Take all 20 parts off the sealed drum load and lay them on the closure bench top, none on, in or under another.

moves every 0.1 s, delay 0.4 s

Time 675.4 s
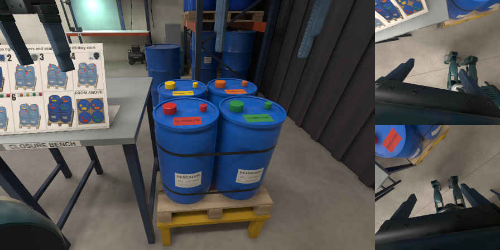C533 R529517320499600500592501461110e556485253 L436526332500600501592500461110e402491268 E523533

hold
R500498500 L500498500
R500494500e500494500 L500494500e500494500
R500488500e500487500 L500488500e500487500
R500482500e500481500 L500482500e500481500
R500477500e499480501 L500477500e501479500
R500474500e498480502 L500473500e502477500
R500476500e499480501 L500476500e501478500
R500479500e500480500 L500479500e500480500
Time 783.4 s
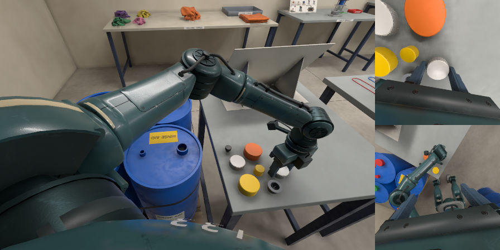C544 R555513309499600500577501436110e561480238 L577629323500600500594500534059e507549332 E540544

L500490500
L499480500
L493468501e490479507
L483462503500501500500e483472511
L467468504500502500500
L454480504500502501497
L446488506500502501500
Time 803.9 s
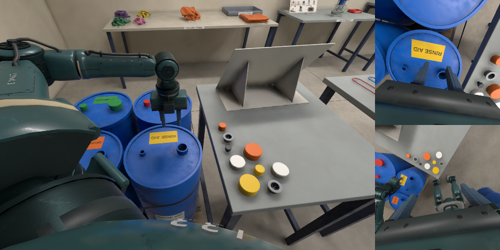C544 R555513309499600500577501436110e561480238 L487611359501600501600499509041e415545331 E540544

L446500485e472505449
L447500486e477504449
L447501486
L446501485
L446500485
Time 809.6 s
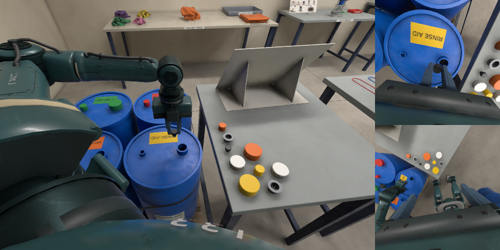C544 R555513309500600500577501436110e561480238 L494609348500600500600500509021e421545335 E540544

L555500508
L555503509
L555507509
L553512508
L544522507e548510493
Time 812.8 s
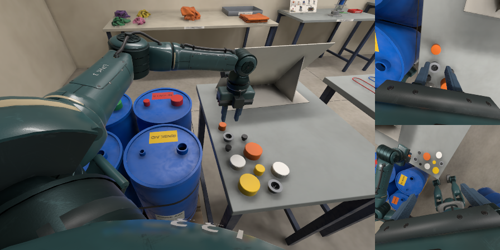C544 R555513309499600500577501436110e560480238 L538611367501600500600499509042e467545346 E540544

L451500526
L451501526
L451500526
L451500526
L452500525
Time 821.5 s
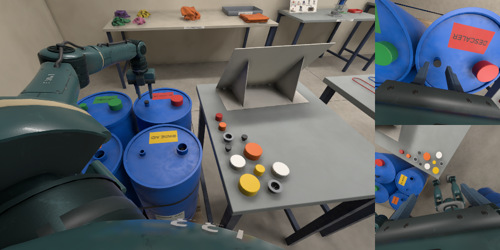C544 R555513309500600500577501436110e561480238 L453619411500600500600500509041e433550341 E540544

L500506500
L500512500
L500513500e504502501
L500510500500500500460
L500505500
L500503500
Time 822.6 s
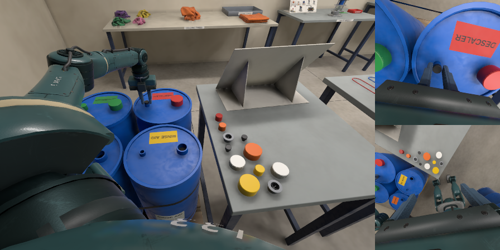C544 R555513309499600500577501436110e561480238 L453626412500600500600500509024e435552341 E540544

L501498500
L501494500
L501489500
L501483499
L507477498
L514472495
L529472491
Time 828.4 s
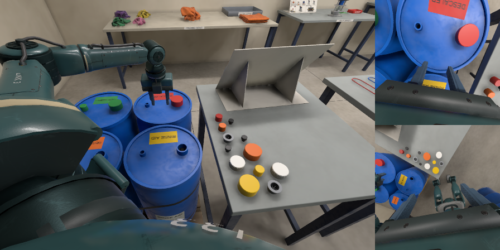C544 R555514309499600500577501436110e561480237 L471611392499599512600500509048e420545334 E540544

L445500508502499500500
L444500508503499500500
L444500507503500501500e486502483
L444500508503500501500e489503486
L444500508503500500500e492503489
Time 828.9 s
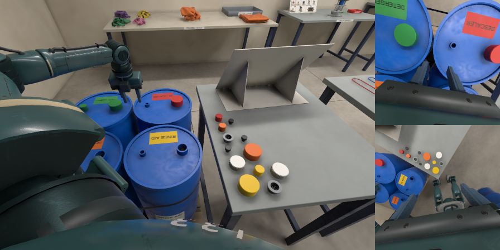C544 R555514309499600500577501436110e561480237 L441611396499599516600500509048e406546323 E540544

L444499508503500500500e495501492
L445500507e498501496
L446503508502500501500e501500500
L448507508503500501500e504500505
L457513506e507501508
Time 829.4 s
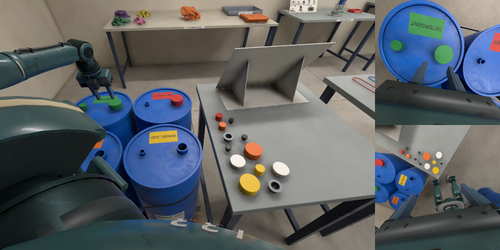C544 R555513309499600500577501436110e560480238 L411610399498598521600500509048e400545315 E540544

L468518504502500500500
L482518503
L492514501
L499508501
hold
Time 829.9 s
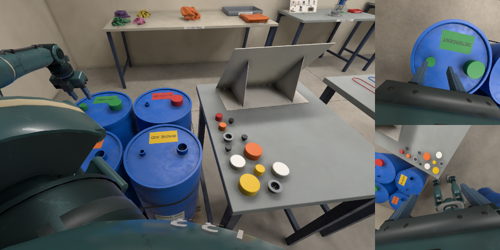C544 R555513309500600500577501436110e561480238 L387613402498597525600500509048e401546316 E540544

hold
hold
L499508500
L499516501
L499519501
L499515500500500500460
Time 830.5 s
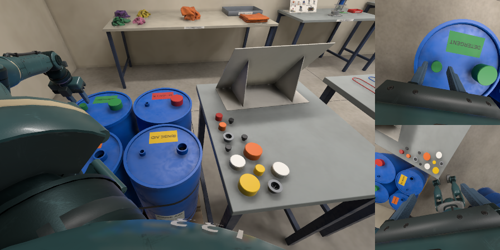C544 R555513309499600500577501436110e560480238 L382619403498597526600500509048e403546319 E540544

L499509500500500500460
L500504500500500500460
L500501500500500500467
hold
hold
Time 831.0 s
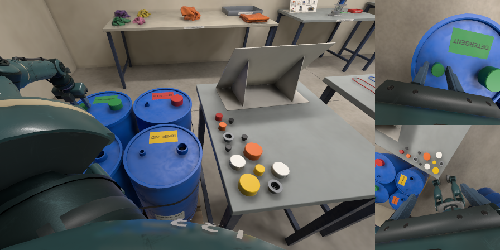C544 R555513309500600500577501436110e560480238 L382626403498597526600500509037e406548322 E540544

L499496499
L499491500
L500482500
L503476499
L516471499
L532469498
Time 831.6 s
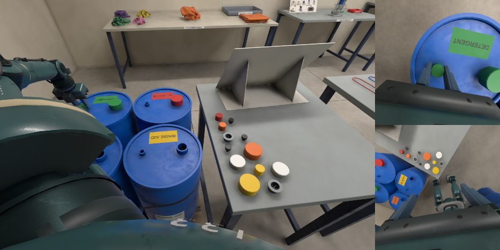C544 R555513309499600500577501436110e560480238 L382627403498597526600500509029e406548322 E540544

L545476497500500501500
L552486496
L556494496
L558498496
L558500496
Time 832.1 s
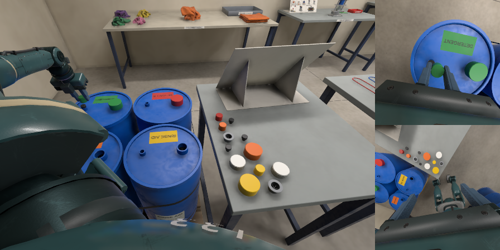C544 R555513309500600500577501436110e561480238 L386616403498597526600500509029e400546316 E540544

L557501496
L558501496
L558500495
L556500495
L557500496
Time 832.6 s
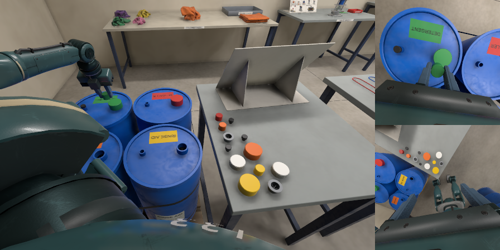C544 R555513309500600500577501436110e560480238 L417610401497597526600501509029e400545315 E540544

L557500496
L558500495
Re500500500 L556500496e527499522
L557500496
L556499497
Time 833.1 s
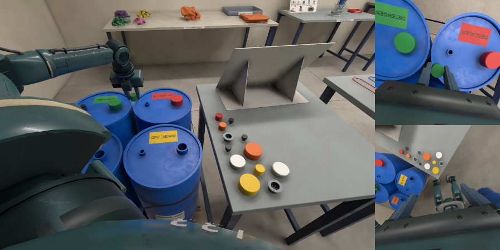C544 R555513309500600500577501436110e560480238 L448610399497597526600501509029e407546324 E540544

L557501496
L557500496
L557500495
L556500495e543501515
L556500496e546498513
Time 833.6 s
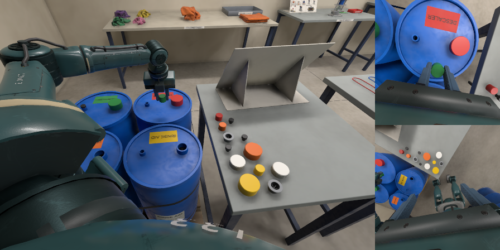C544 R555513309500600500577501436110e560480238 L478610397497597526600501509029e423546336 E540544

L557500496
L557500496
L557501496
L556502496
L556506496
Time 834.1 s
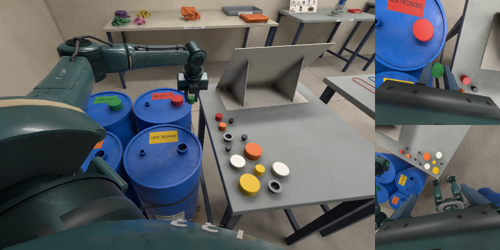C544 R555513309500600500577501436110e560480238 L508610395497597525600501509029e445547345 E540544

L554512496
L546523497
L535530498
L519532499
L506528500e512511493
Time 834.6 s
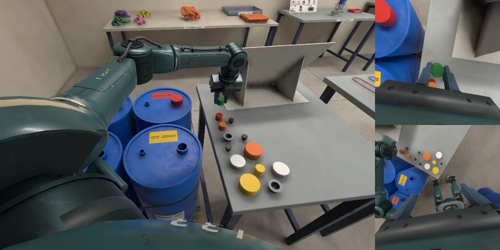C544 R555513309500600500577501436110e560480238 L536611393497597525600501509029e474549346 E540544

L500521501
L500513500
L500507500
hold
L499503500500500500500
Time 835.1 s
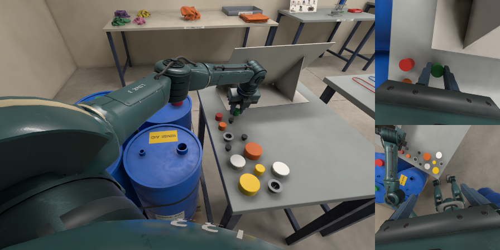C544 R555513309500600500577501436110e560480238 L554625392497597525600501509029e493557339 E540544

hold
hold
L499503500500500500512
hold
hold
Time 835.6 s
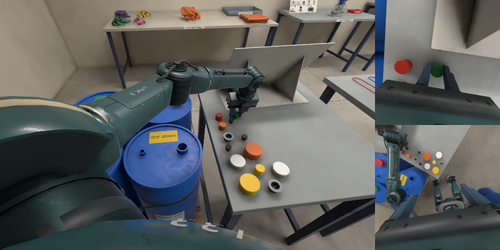C544 R555512309500600500577501436110e560480238 L554628392498597526600500509029e494558339 E540544

hold
hold
hold
L500491501
L499480501
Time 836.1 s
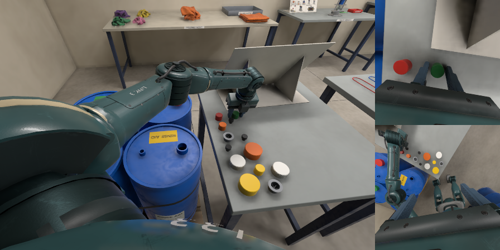C544 R555512309499600500577501436110e560480238 L554629392498597526600500509041e493558339 E540544

L493468501
L484463501
L468468503
L455478503
L447488504e446488511
L445494504499500501500
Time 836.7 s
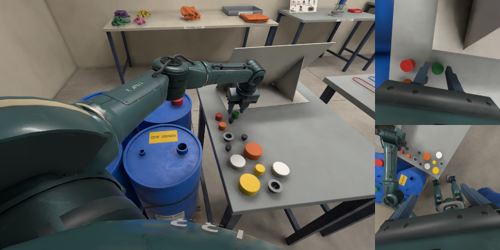C544 R555512309499600500577501436110e560480238 L553623392498596526600500509041e490555341 E540544

L444498503
L444500504
L445501504
L446501504
L445500504
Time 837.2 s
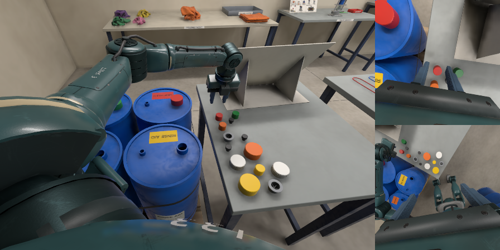C544 R555512309499600500577501436110e560480238 L530610394498596526600500509041e465547346 E540544

L445500504e457497486
L444500504e460495485
L445500504
L445500504
L445500504
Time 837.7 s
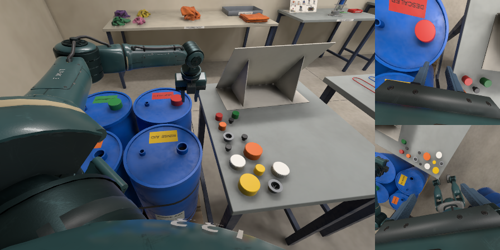C544 R555512309499600500577501436110e560480238 L501610396498597526600500509041e438547343 E540544

L446500504
L445500504
L444501504
L445500505
L445500505
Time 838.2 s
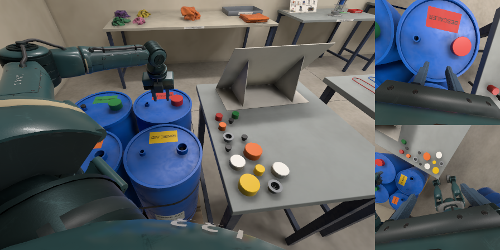C544 R555513309499600500577501436110e561480238 L471610397498597526600500509041e418546333 E540544

L446500504
L445500504
L445500504
L445500504
L445500504
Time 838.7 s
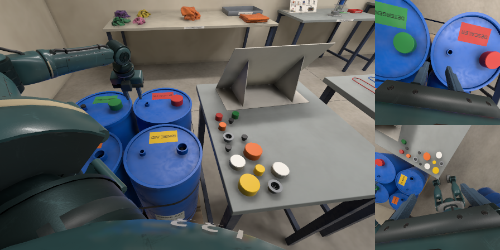C544 R555513309499600500577501436110e560480238 L445610399497597526600500509041e405545322 E540544

L446500505e495502494
L445501504e498503497
L447505504
L449509504500500500500
L459515504
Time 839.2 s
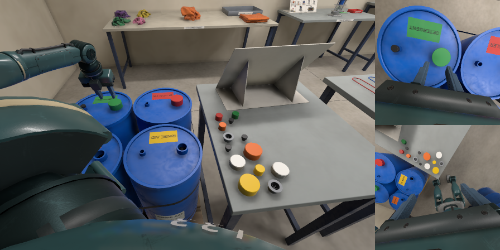C544 R555513309499600500577501436110e560480238 L413610401497597526600500509041e399544315 E540544

L470519502
L484519501
L493514501
L499508500
L500503500
